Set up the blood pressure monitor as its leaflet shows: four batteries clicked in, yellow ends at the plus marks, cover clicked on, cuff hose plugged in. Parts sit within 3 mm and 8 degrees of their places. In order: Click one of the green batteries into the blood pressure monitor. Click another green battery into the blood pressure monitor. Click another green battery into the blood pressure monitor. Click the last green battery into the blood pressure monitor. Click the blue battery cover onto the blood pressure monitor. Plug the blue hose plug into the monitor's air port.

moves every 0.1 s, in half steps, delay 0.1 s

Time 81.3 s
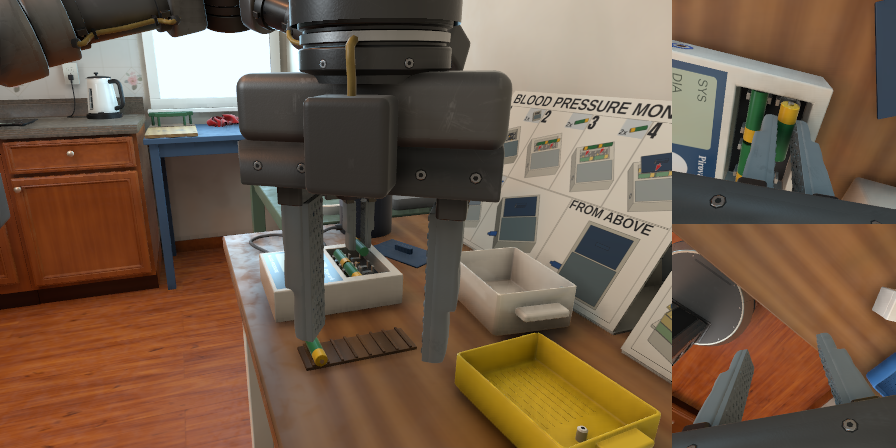C518 R504532302500600500595500468054e507446243 L509563415500600501596500529013e461471445

L500524500
L500522500
L500514500
hold
hold
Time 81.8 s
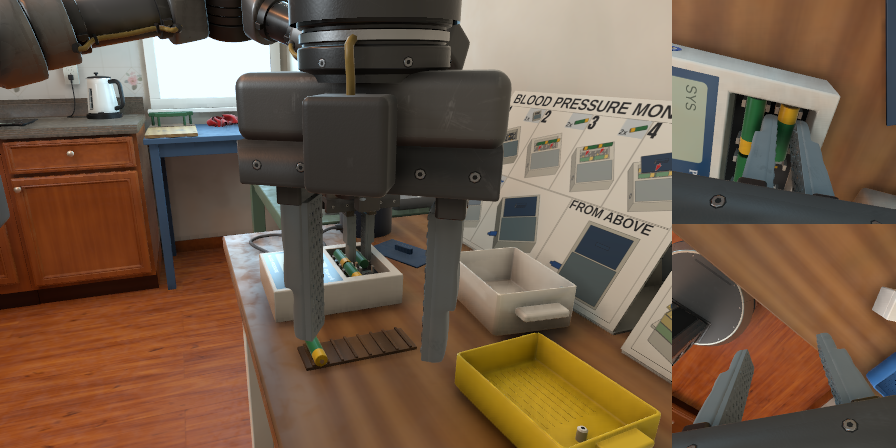C518 R504532302500600500595500468054e507446243 L509568415500600501596500529013e462474445

hold
L498502501e499494498
L498496501
hold
L500496500
L500496500
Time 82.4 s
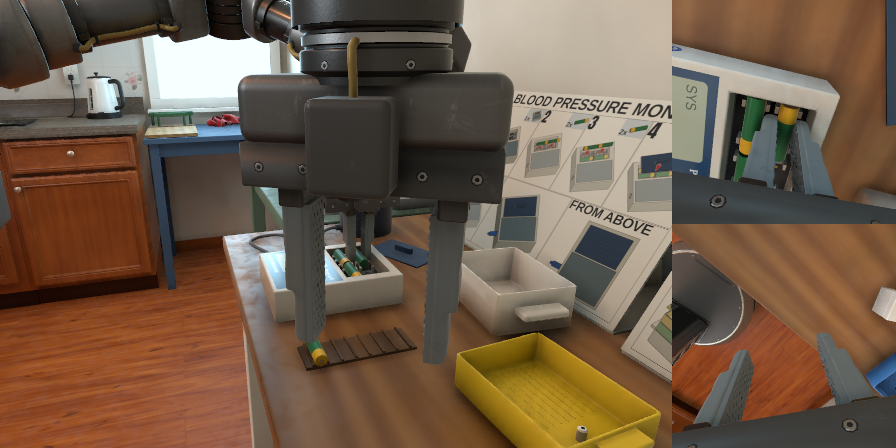C518 R504532302500600500595500468054e507446243 L509568415500600501596500529013e461473445

hold
L500496500500500500515
hold
hold
hold
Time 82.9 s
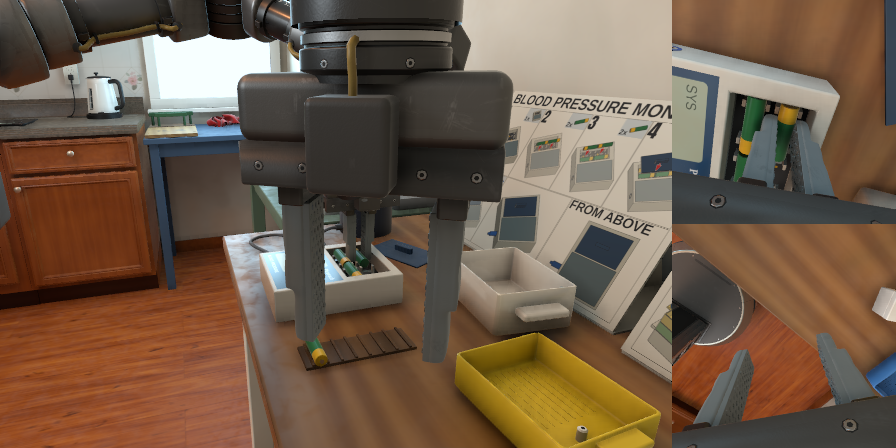C518 R504532302500600500595500468054e507446243 L509567415500600501596500529017e462473445

L500494500498500501497
L500480500
L497466499
L487474494502500495500
L478496491503500490500
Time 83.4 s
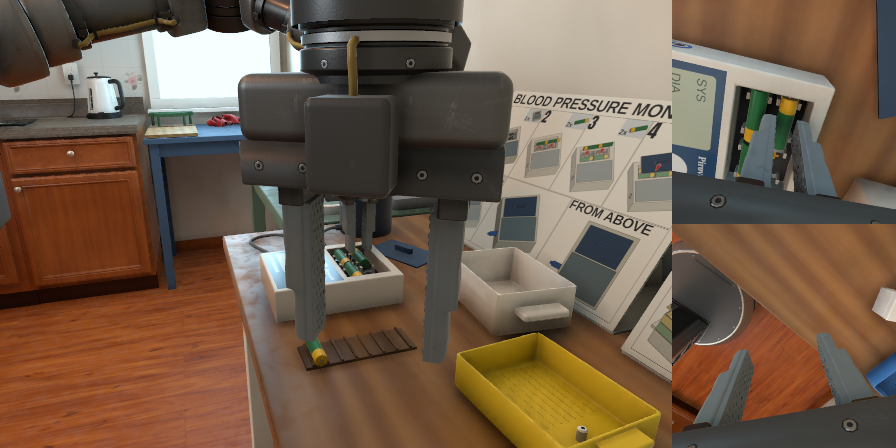C518 R504532302500600500595500468054e507446243 L509563415500600500596500529015e461471445

L483516494
L493524498
L500520500
hold
L500510500
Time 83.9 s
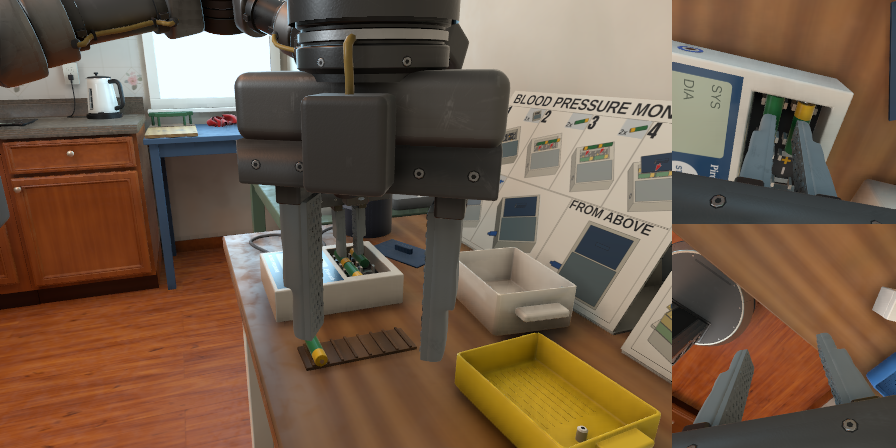C518 R504532302500600500595500468054e507446243 L506565414504600501596495529015e459471448

hold
hold
L500490500
L499470496
L496454478
L489454455
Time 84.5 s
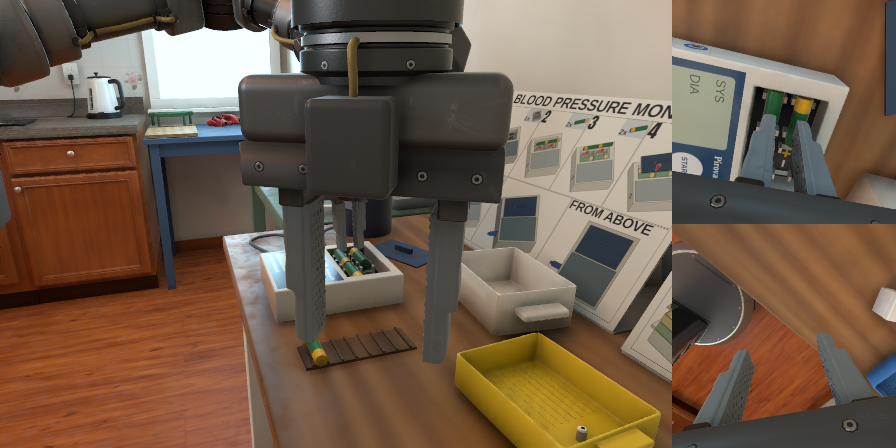C518 R504532303500600500595500468054e507446243 L506561413504600501596496529015e458470448

L483470425501502502500e519474459
L478490403500502504508e530484444
L478502395500502504500
L477502393499502503500
L475500394499502503500
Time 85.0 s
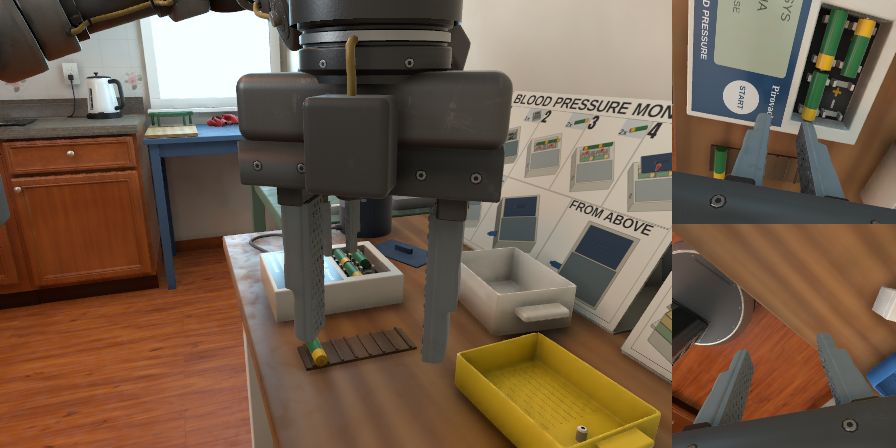C518 R504532302500600500595500468054e507446243 L500557388502600501596498527023e465465433

L475502394499502503500
L475508394499502503500
L479516405499502503500
L487530438
L495538476e512524476
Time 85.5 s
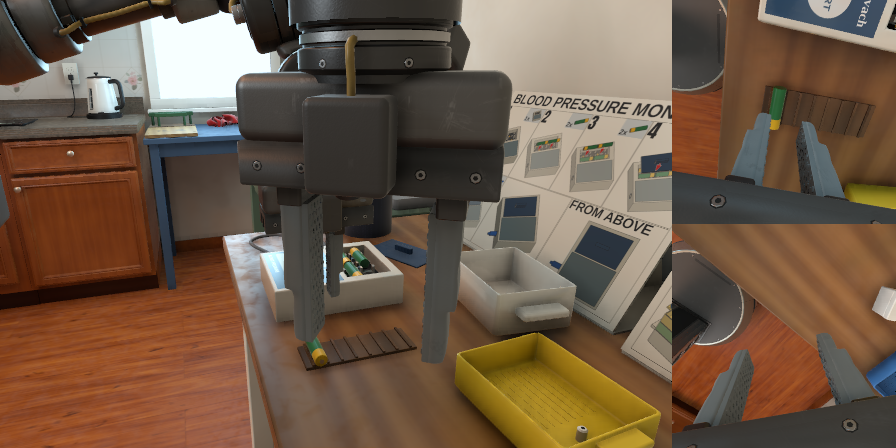C518 R504532302500600500595500468054e507446243 L495559364500600501597500526023e472467418

L499526498e504512494
hold
L498500501
hold
L500502500
